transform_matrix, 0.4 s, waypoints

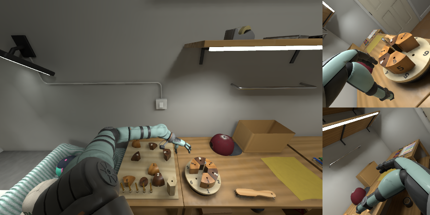R 320 -273 1075, 49 87 -2, 87 -49 6, 81, tips 13 -10 103, 18 89 104, 3 90 105. L 480 315 957, 16 -20 -97, -60 76 -26, 70, tips 13 2 105, 18 -80 105, 4 -80 105. Base. Head 46 28. Camera 64 67 1538, 60 64 -48, 72 -69 -1
right matrix: -0.045 0.870 0.491 0.320 0.048 -0.489 0.871 -0.273 0.998 0.063 -0.020 1.075; gripper: 0.081; thumb: 0.013 -0.010 0.103; index: 0.018 0.089 0.104; middle: 0.003 0.090 0.105
left matrix: -0.782 -0.602 0.161 0.480 -0.623 0.756 -0.202 0.315 0.000 -0.258 -0.966 0.957; gripper: 0.070; thumb: 0.013 0.002 0.105; index: 0.018 -0.080 0.105; middle: 0.004 -0.080 0.105
base: 0.000 0.000 0.000
head: 0.809 0.489

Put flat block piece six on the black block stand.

right matrix: -0.045 0.870 0.491 0.320 0.049 -0.489 0.871 -0.273 0.998 0.063 -0.021 1.076
left matrix: -0.387 -0.886 0.256 0.464 -0.922 0.372 -0.107 0.438 0.000 -0.278 -0.961 0.893; index: 0.018 -0.081 0.105
head: 0.808 0.488
